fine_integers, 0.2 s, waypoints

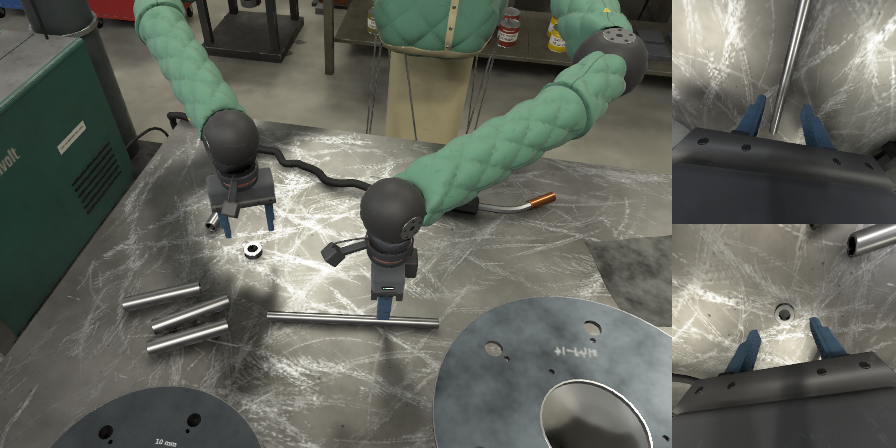R 908 -263 75, 0 0 -100, 43 -90 0, 69. L 1012 8 76, 0 0 -100, -98 -17 0, 49. Camera 1495 47 773, -66 -16 -73, -22 97 -1
90778,-26318,7508,30639,6914,-55,6870,101190,826,7562,24050,-20193,22,4925

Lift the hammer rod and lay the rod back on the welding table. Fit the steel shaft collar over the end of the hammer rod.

90793,-26384,6528,30637,6915,-52,6870,101358,-272,6694,24049,-20195,15,4925
